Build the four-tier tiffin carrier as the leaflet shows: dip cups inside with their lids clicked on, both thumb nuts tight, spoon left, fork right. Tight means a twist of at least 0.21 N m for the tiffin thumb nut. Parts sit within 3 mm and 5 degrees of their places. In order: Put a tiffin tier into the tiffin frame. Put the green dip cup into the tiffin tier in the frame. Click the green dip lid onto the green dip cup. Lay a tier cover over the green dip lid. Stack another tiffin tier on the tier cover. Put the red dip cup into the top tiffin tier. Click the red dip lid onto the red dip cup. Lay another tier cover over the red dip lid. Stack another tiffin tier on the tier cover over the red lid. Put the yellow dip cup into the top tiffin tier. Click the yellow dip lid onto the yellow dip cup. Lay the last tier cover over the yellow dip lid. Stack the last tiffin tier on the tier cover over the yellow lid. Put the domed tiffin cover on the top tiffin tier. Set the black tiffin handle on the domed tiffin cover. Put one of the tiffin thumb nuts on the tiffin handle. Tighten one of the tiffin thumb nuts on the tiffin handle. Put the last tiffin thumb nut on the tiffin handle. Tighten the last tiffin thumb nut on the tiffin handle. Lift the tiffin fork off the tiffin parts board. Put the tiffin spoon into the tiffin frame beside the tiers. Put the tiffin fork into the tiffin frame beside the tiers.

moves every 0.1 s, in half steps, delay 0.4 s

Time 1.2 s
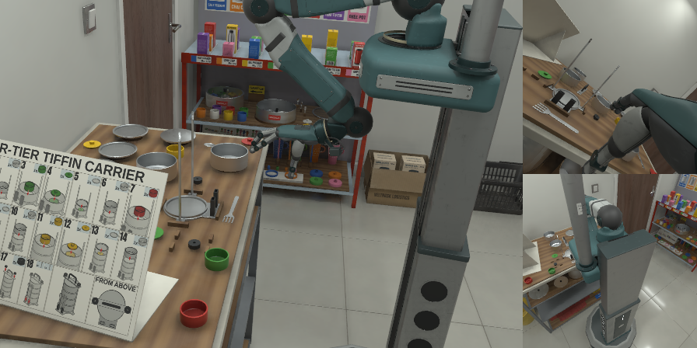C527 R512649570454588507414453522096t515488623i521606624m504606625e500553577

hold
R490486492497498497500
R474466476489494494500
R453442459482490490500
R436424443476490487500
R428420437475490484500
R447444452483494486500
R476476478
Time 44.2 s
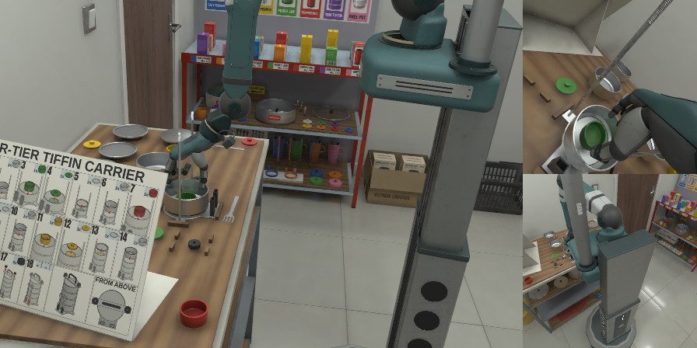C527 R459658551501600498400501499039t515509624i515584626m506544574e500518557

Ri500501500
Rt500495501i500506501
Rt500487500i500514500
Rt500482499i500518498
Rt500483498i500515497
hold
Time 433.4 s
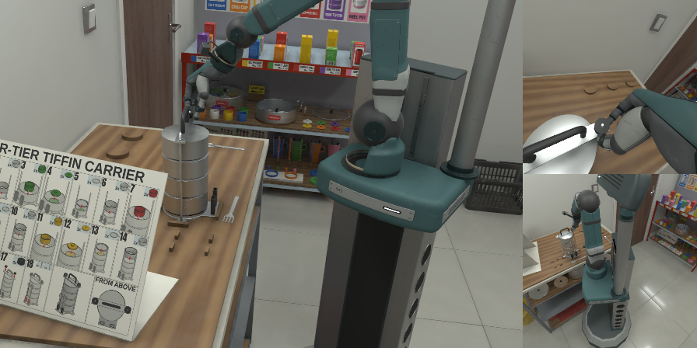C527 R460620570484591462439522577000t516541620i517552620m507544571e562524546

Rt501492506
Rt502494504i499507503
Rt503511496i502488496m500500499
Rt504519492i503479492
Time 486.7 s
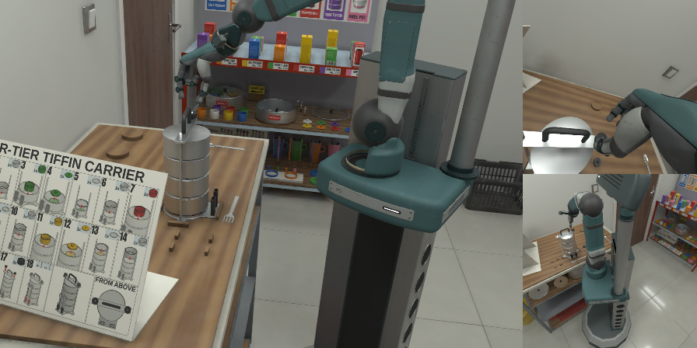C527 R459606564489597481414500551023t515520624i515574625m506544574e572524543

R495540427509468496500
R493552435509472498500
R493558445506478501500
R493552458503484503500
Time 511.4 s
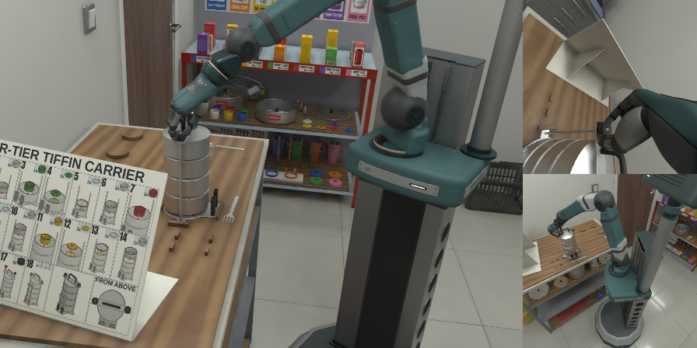C527 R458618533485597520418499443010t513529624i516564625m506544568e563529566

R504502511449564501500t500499500i500501500
R502502509467540503500t500497500i500503500
Rt500496500i500503500
hold
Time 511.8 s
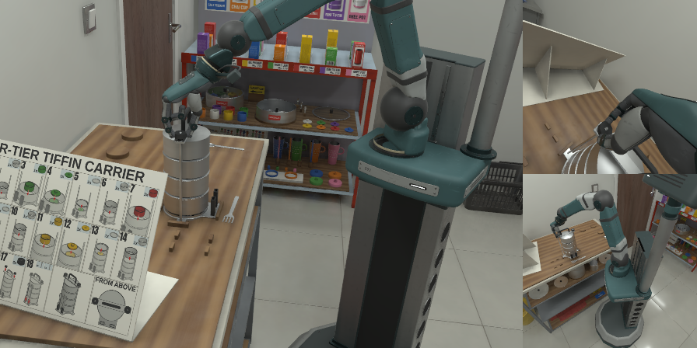C527 R458618534500599488401499490010t514529624i516564625m506544565e563529567

Rm500500501
Rt501498500i499501500m500500504
Ri499502500m500500505
R500500500504496501500m500500505
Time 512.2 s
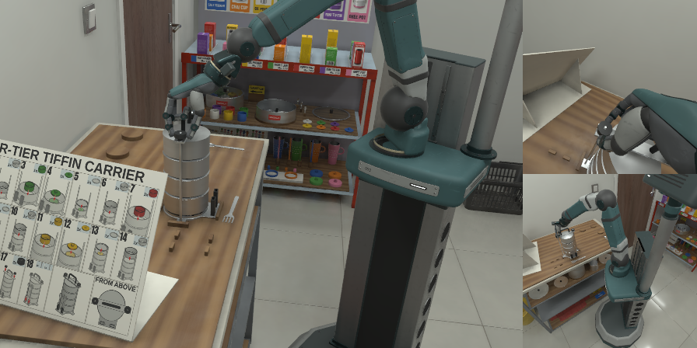C527 R458618534493593465402500521014t513526624i516567625m506544567e566528568

R499498496521474498500t501499500m500500502
R498498491542450497500m500500502
R496498489553432501500
R499500487556424508500
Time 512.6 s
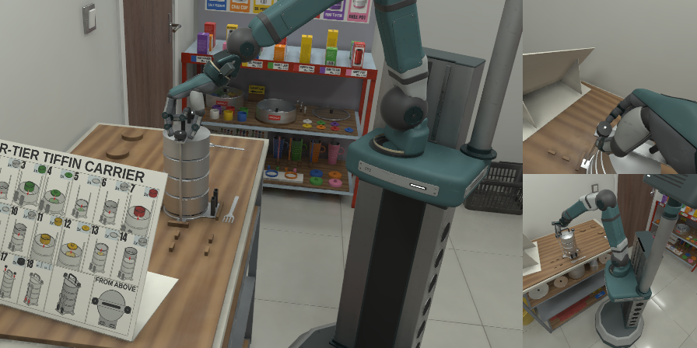C527 R458618535493594465402500520018t514524624i515570625m506543571e566528568

R505500487556420516500
R508502490556418524500
R510502490554422534500
R512504492550428542500t501504501i500495500
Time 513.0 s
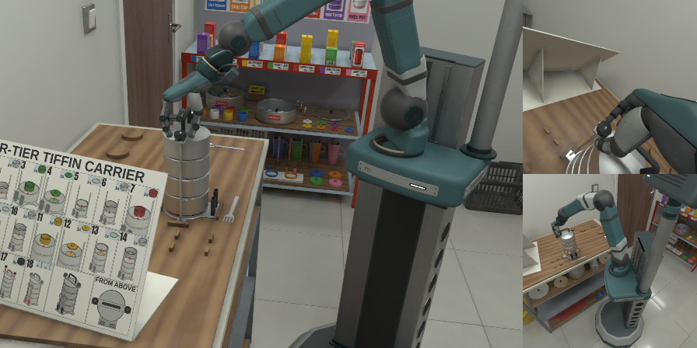C527 R457618534499600498403499476019t515523624i515570625m506543574e563529567

R511504494545436548500
R511506494539448547500t500504500i500495500
R509504498524470532500t500505500i500495500
R504502499510488512500t500504499i500496499
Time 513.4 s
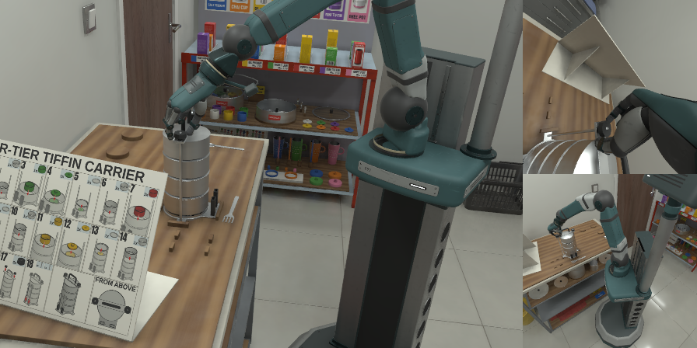C527 R458618533474593526427498432019t515523624i515570625m506543574e564528566

R500500500502498502500t501511497i502488496m500500498
R498500500497504497500t501518495i503482494m500500497
R496496501484520478500t501520494i503481494m500500497
R491494502470540459500m500500497
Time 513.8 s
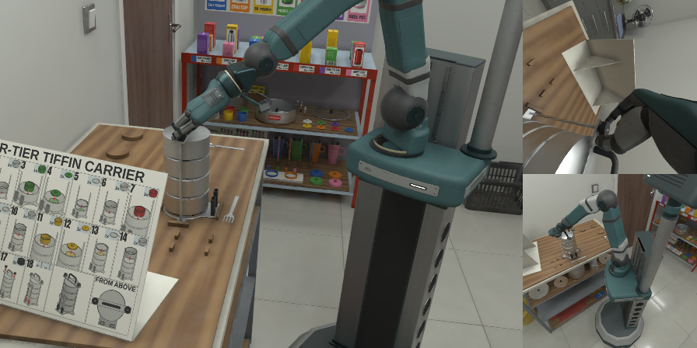C527 R459618533442575532451499413013t515527625i515567626m506543574e569527567

R487494503458556450500i503481494m500500497
R489494506453568453500t502519494m500500497
R490496508449574462500t503519494m500500497
R492498510445580470500
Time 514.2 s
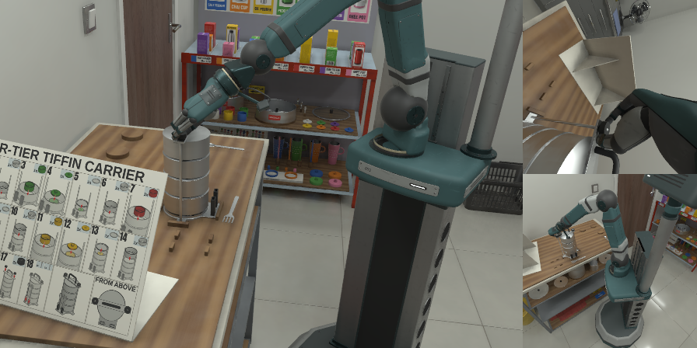C527 R458618533452582531443499418011t515528624i516565625m507543571e569527567

R495498513443582480500t505519494m500500497
R497500514443580488500t504514496i501487496
R501502513444574494500t501505499i500495499m500500501
R504502511449564501500t500499500i500501500
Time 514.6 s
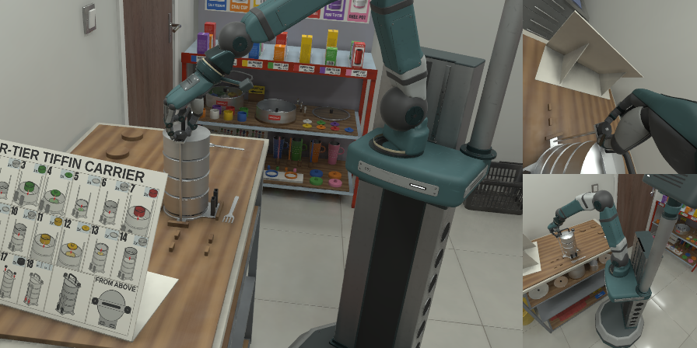C527 R458618533495600508408499462010t513528624i517564625m507544567e563529566

R502502509467538503500t500497500i501503500
R501502504487516501500t500496500i500504500
R500500502
Rt500497500m500500501
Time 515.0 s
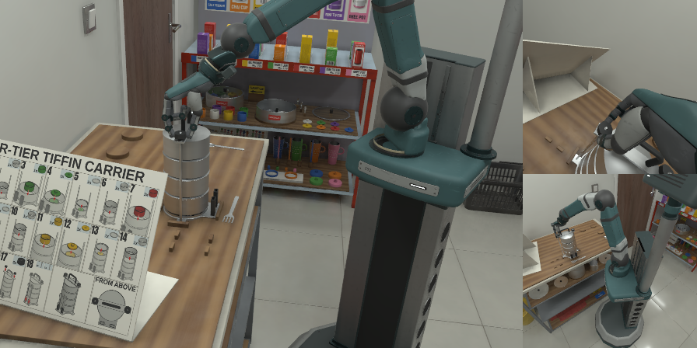C527 R458618534495595470401499514011t513528624i516565625m507543567e565528568

Rt501498500i499501500m500500504
Rt502499500i499501500m500500505
Rm500500505
Rm500500502
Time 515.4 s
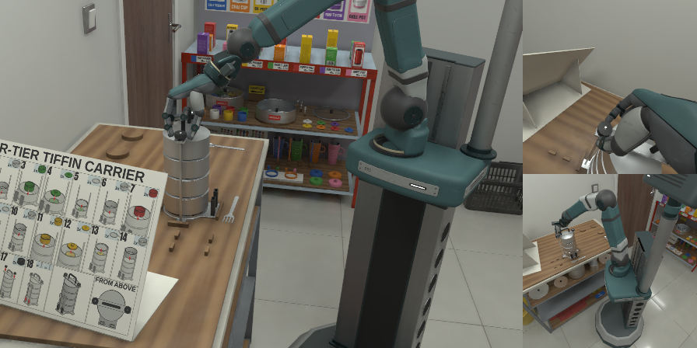C527 R458618534492593465402500521017t513524624i516569625m507544567e566528568

Rm500500502
hold
R498500500504496499500
R497498495523474499500
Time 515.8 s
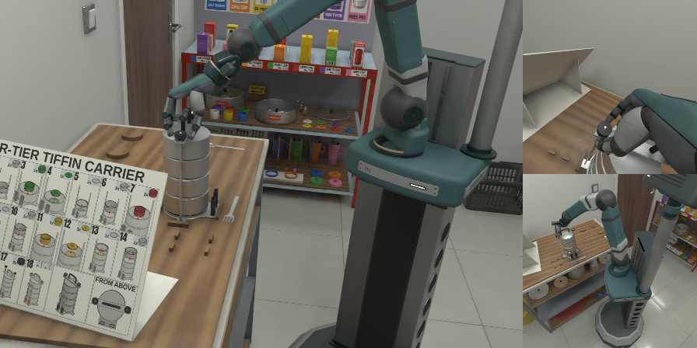C527 R458618535492593465402500521018t515523624i516570625m507543573e566528568

R496498491541450499500
R498498489553432501500
R501500488556424506500
R505500487556420516500
R506502489556418524500
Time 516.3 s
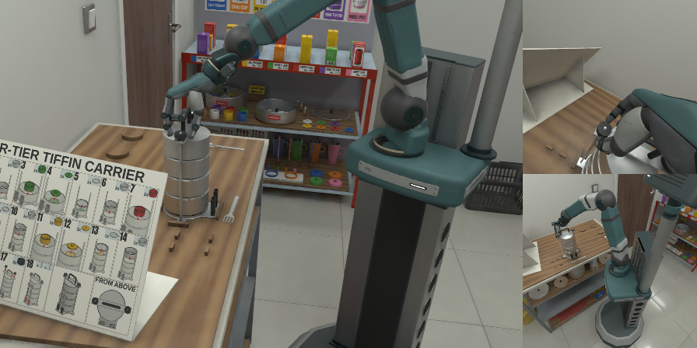C527 R458618534497597474400499509018t515523624i516570625m507543574e565528568

R510502490552422534500
R512504492550428542500t500504500i499495500
R513504495545438548500
R513506497539448549500t500504500i500495500
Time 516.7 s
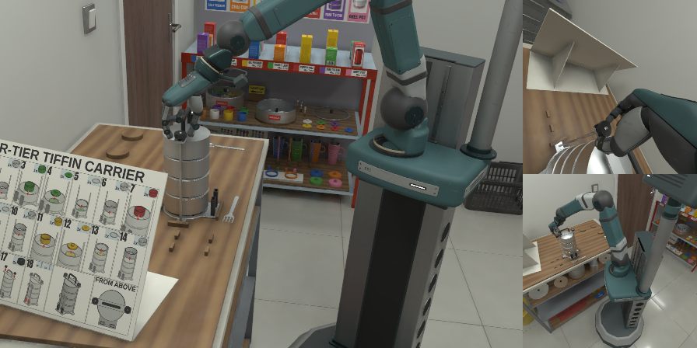C527 R458618534489598516414499448018t515523624i516570625m507543574e563529566

R509504498524470532500t500504500i500499500
R502502498510488512500t500502500i501495499
Rt501509498i502487497m500500498
R500500500497502495500t501516495i503480493m500500497
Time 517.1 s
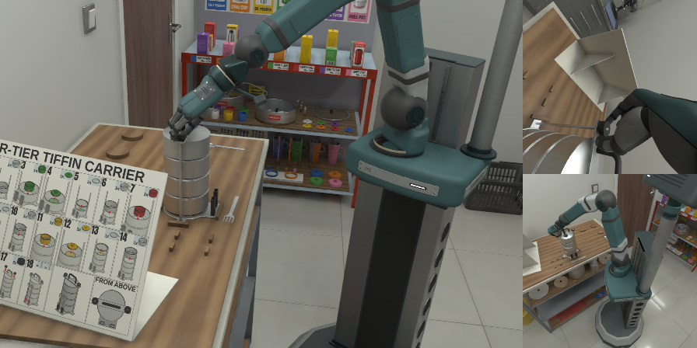C527 R458618533453582531443498418014t515526624i515567626m507543574e568527567

R496496501484520478500t502519494i503480493m500500497
R491494502470540459500t502519494i504479493m500500497
R489494504457556452500m500500497
R489494506452568455500t502516496i502483495m500500497
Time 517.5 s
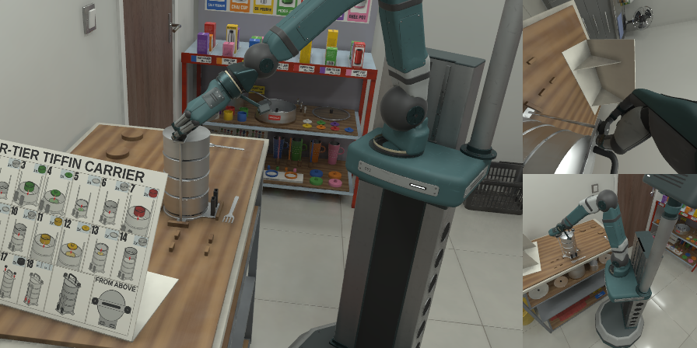C527 R458618533443575532450499413012t515528624i515565625m507543572e569527567

R492496509449576460500t503511497i501490497m500500497
R494498511446580468500t503509498i500492498m500500497
R495500513443582480500m500500497
R499500512443580488500t503506499i501493499
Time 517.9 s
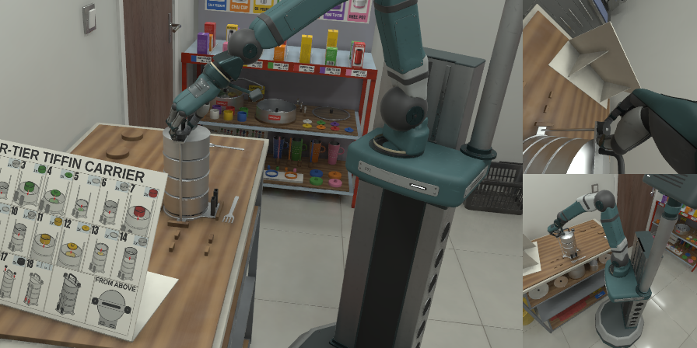C527 R458618533474593525427498432011t514528624i517563625m507543569e566528566

R501502513446572496500t501502500i501498500m500500501
R502502511449564501500t499499500i500501500m500500502
R502502509467540503500t500497500i500503500
R501500504490512500500t500495500i500504500
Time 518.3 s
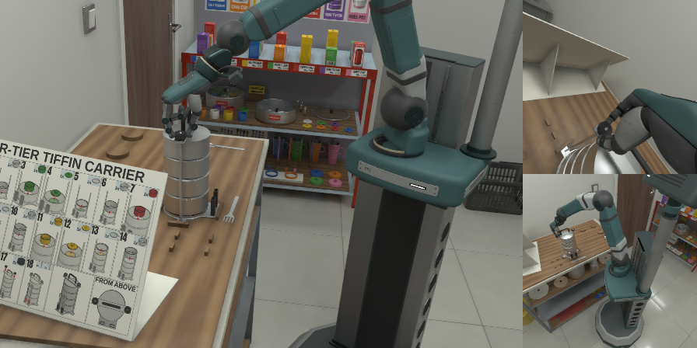C527 R458618534500600493401499483011t514528624i515564625m507544565e563529567

R498500498521476498500
R495498493541450499500t500498500i500503500m500500501
R496498489553432501500t501500500m500500504
R499498487556424506500m499500505
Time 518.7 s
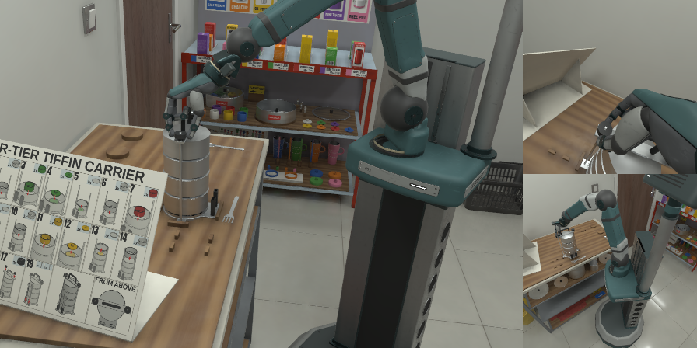C527 R458618534493594466402500520015t514525624i516567626m507544567e566528568

R504500489556420516500m499500505
R508502490556418524500t501500500
R510502490554420534500m500500502
R512502492550428542500t501505500i500493499
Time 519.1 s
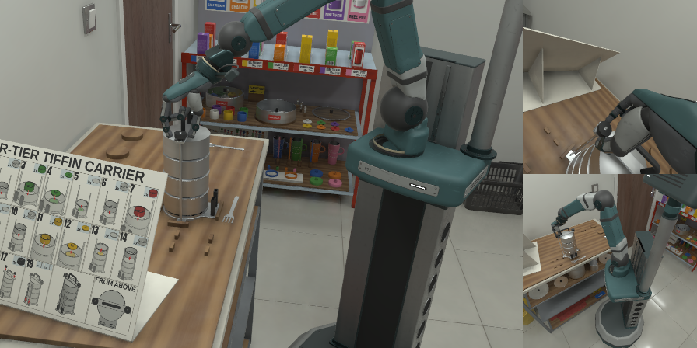C527 R458618534500600493401499483019t514523624i516570626m507543569e563529567

R511504494545436548500m500500501
R511506496539448549500
R509504498524470532500t500501500i499500500
R504502499510488512500t500506498i501494498
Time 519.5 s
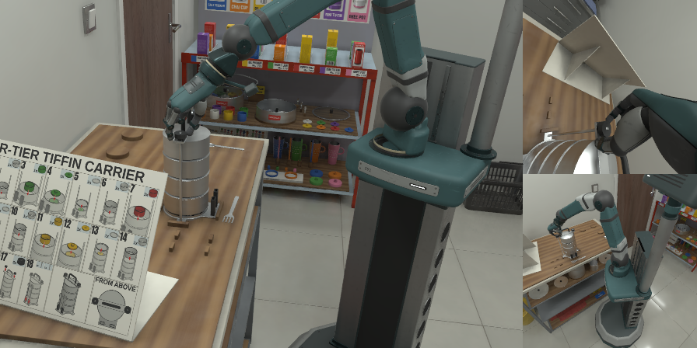C527 R458618533474593526427499432019t515523624i516571626m506543573e564528566

Rt501513496i502486496m500500497
R500500500497504495500t501519494i503480493
R496496501482520478500i503481494m500500497
R491494502470540459500m500500497
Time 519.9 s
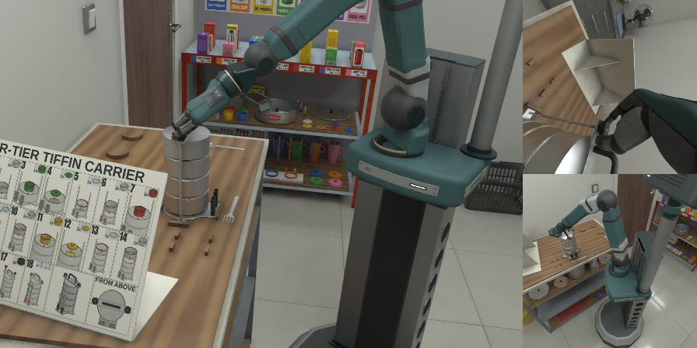C527 R459618533442575532451499413013t516527624i515567626m506543574e569527567

R489494504459556452500m500500497
R489496506453566453500i502483494m500500497
R490496508449576462500t503518495m500500497
R492498510445580470500
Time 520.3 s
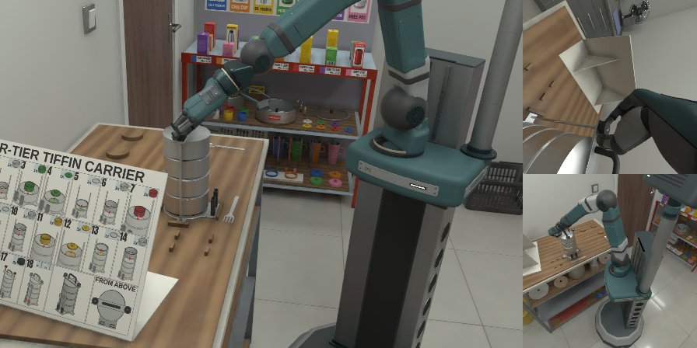C527 R458618533458585531439499420010t514528624i516564625m506543570e567527566

R495498513443582480500t505518495i502484495m500500497
R499500514444580486500t503514496i501488496
R501502513444574494500t501505499i500496499m500500501
R504502511449564501500t499499500i500501500
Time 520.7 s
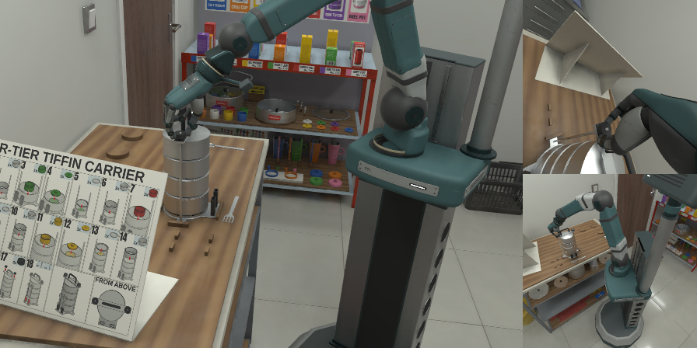C527 R458618533492599512411499455010t513528624i516563625m506543567e563529566

R502502509469538503500t500496500i501503500
R501500504491510502500
R497500497519478498500i500501500
R495498493542450497500
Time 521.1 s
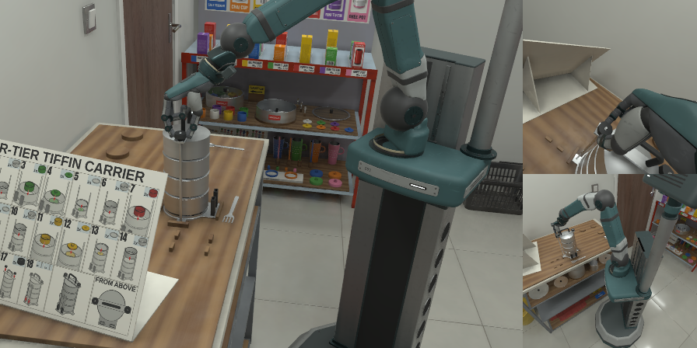C527 R458618534495595470401499514011t513528624i516565625m506543566e565528568

R498498489553432501500t500499500m500500502
R501498488556424508500t501499500i499502500m500500504
R504498489556420516500m500500505
R506502489556418524500i499502500m500500505
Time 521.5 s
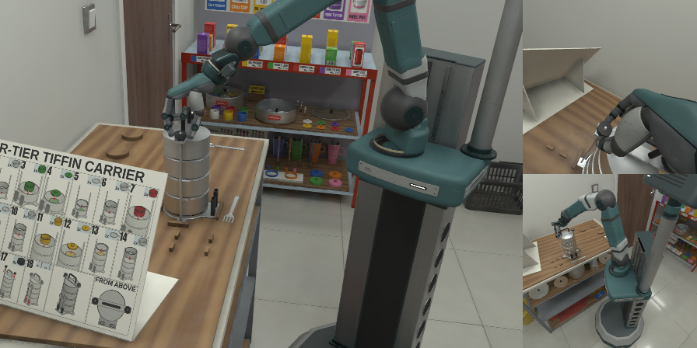C527 R458618534497596474400499509016t513525624i516567625m506543567e565528568

R508502490554422534500m500500502
R512504492550428542500t501504501i500497501m500500502
R513504495545436548500
R513506495539448549500i500495500
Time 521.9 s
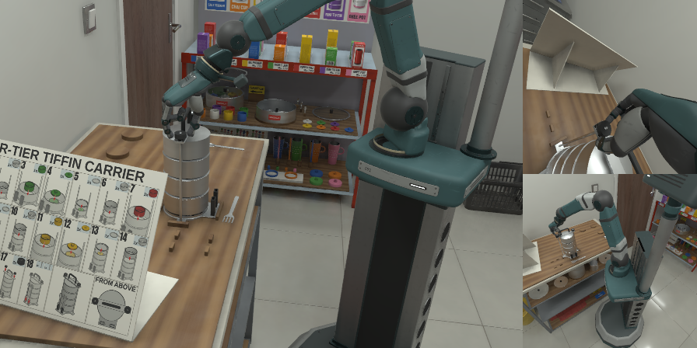C527 R458618534493599512411499455017t514524624i515569625m506543571e563529566

R507504497524470532500t500505500i500493500
R502502498510488512500t500502499i500497499
Rt500509497i501490497m500501499
R498500500497504495500t501517495i503484494m500500497
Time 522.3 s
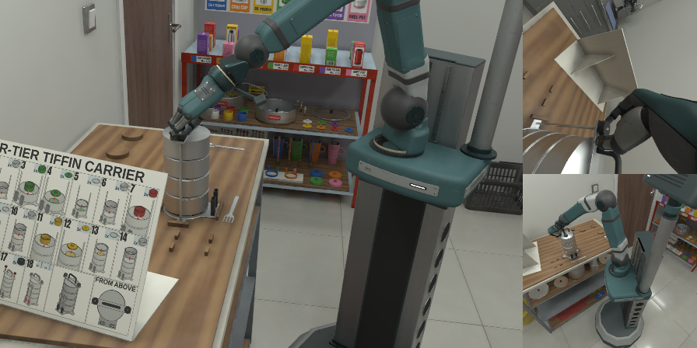C527 R459618533448579532447499416014t515526625i515567626m506543574e569527567

R496496501484520478500t501521493i503480493
R491494502470540459500m500500497
R489494504459556452500t502514496i502487496m500500497
R489494506452566455500t502516496i502485496m500500497
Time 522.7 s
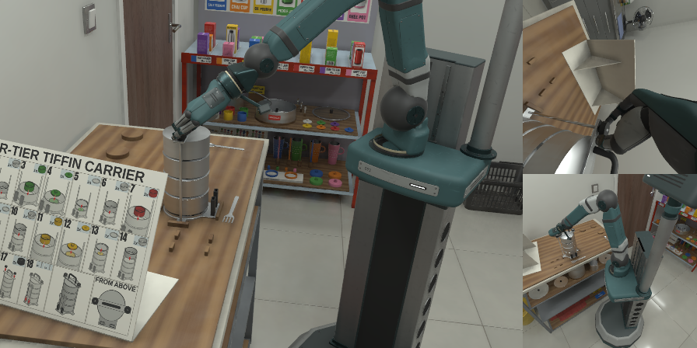C527 R458618533443575532450499413012t515527624i515565625m506544573e569527567

R490496508449576462500t503517495i503484495m500500497
R492498510445580470500t503518495m500500497
R495498513445582478500t504518495m500500497
R499500514444578486500t503514496i501488496
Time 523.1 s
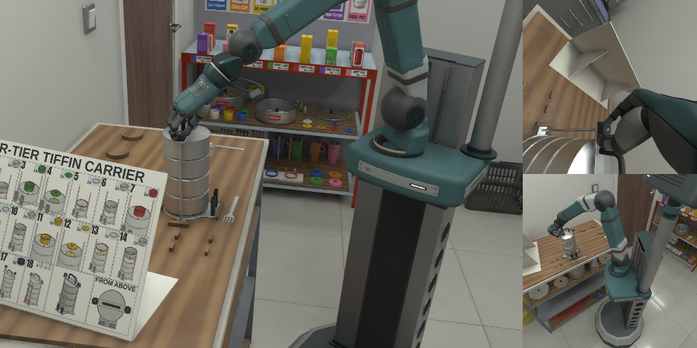C527 R458618533479595523422498437011t514528624i515564625m507543569e564528566

R501502513444574496500t501504499i500496499m500500501
R504502511449564501500t500498500i500501500
R502502509467540503500t500496500i500503500
Rt500495500i500504500m500500501
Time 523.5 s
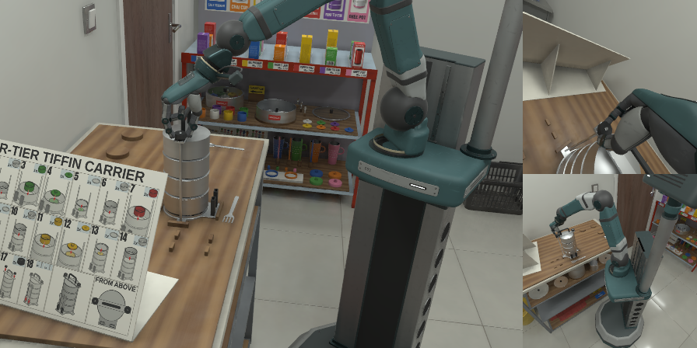C527 R458618534501599488401499490010t513528624i516564625m507543565e563529567

Ri500503500
Rt501498500m500500502
Ri500501500m500500504
Rt502500500m500500505
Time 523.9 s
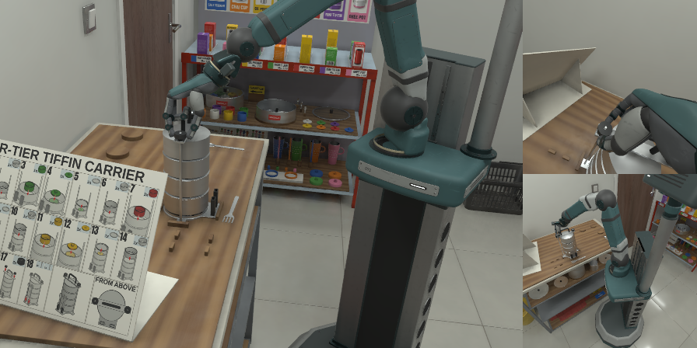C527 R458618534492593465402500521015t513525624i516567625m507543567e566528568

Ri499501500m500500505
hold
R500500500504496499500
R499498496521474498500
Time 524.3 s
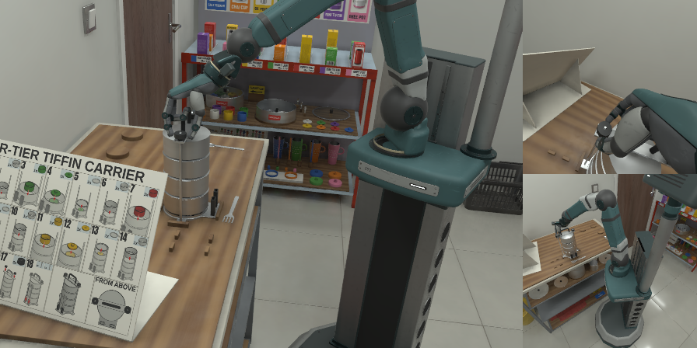C527 R458618535492593465402500520018t514523624i516569625m507543571e566528568

R496498491541450499500
R496498489553432501500
R501500488556424506500
R505500487556420516500
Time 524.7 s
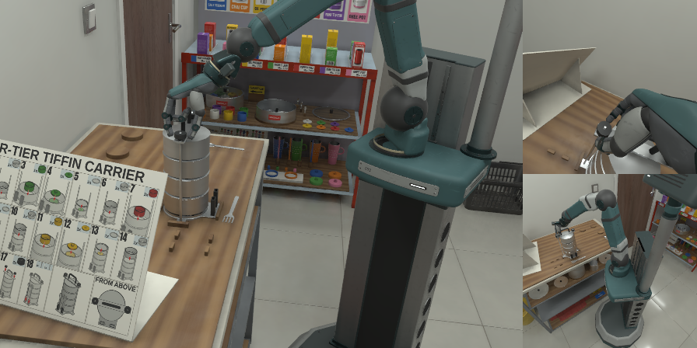C527 R458618534495595470401499514018t515523624i515570625m507543574e565528568

R508502490556418524500
R510502490554422534500
R512504492548428541500t500504500i500495500
R511504494545438548500
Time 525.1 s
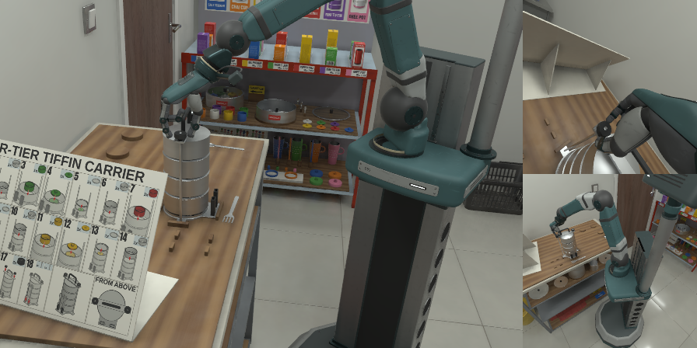C527 R458618534495600508408499462018t515523624i515570625m507543574e563529566

R511504496539448549500i500495500
R509504498524470532500t500503501i500495500
R504502499510488512500t500502500i501496499
Rt501508498i502489497m500500498
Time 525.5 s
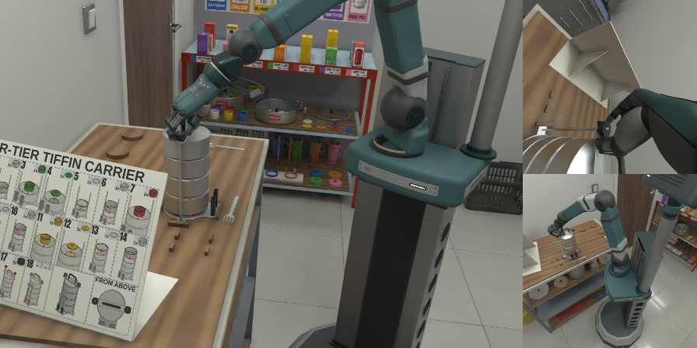C527 R458618533463588529435499424016t515525624i515568625m507543574e566528566

R500500500497502495500t501515495i503483494m500500497
R496498501484520478500t501516495
R491494502470540459500t502517495i503482494m500500497
R489494504458556450500m500500497
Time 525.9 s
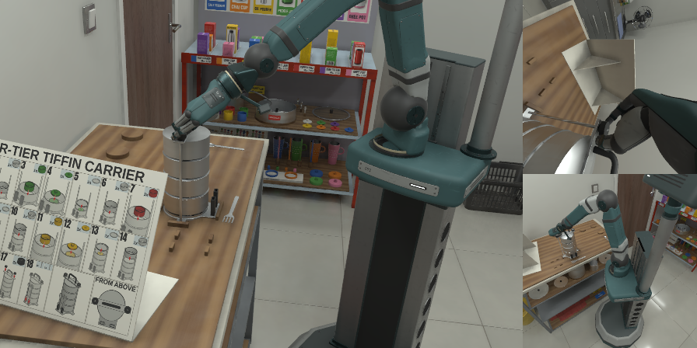C527 R458618533442574532451500413013t515527624i515566625m507543573e569527567

R489494506453568453500m500500497
R490496508449576462500t503517495m500500497
R494498511445580470500
R496498511443582480500t504514496i502486496m500500497
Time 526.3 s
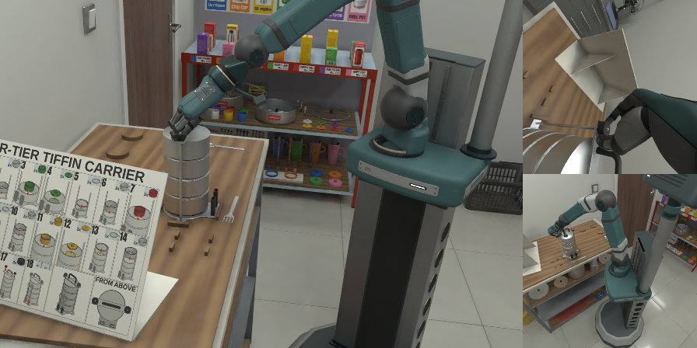C527 R458618533463588529436499424011t514528624i516564625m507543570e567527566

R499500512443580488500t504512497i501488497m500500497
R501502513444574496500t505510497i501490497
R504502511449564501500t503505499i500495499
R502502509467540501500t500502500i500498500m500500501
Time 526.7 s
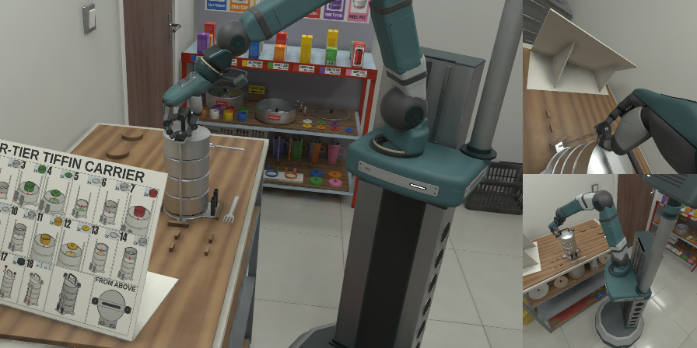C527 R458618534499600498403499476011t513528624i516564625m507543566e563529567

Rt499499500i501500500
R500500502t499497500i501502500
Rt499497500
Ri500502500
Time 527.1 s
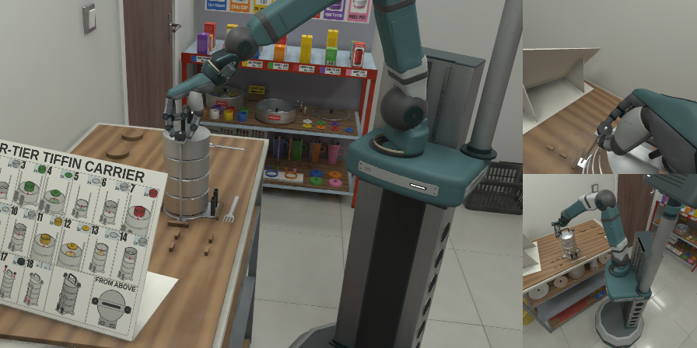C527 R458618534493594467402499518011t515528624i516565625m507543564e565528568

Rm500500501
Rt500499500i499502500m500500505
R500500500504496501500t501499500i499502500m499500506
R499498496521474498500i499502500m499500506
R496498491541450499500m500500502
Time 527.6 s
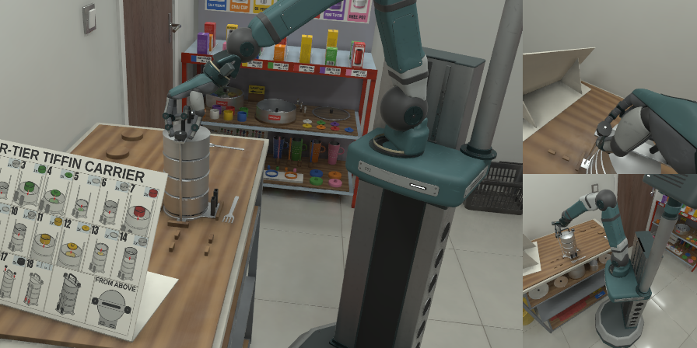C527 R458618535493594465402500520016t513524624i516567625m507543565e566528568

R496498489553432501500m500500502
R501500488556424506500m500500502
R505500487556420516500t501500501
R506502489556418524500
